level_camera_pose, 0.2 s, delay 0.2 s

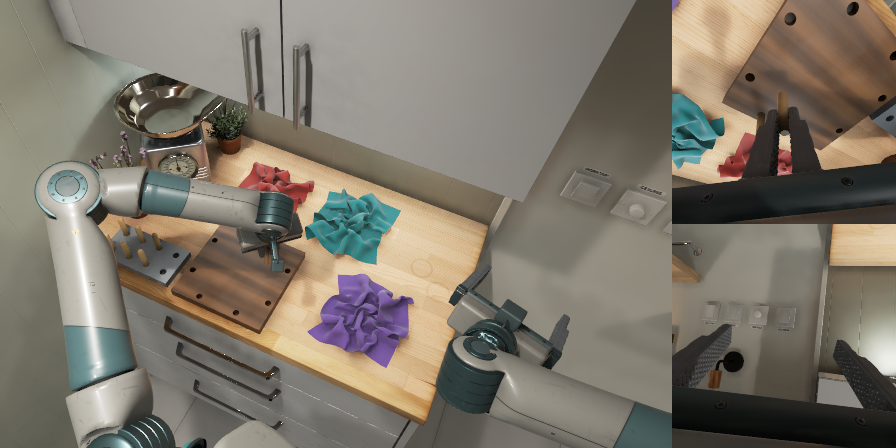R 342 691 393, 57 47 68, -77 0 64, 128. L -103 977 661, -13 94 32, -93 0 -36, 13. Base. Camera 1092, 5 79 61, 100 -6 0
R585673348557547568423500564128 L474744415487594532407500464013 B500500500

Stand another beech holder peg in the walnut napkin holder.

R586673348556547568423500564128 L486749416488594532407501464000
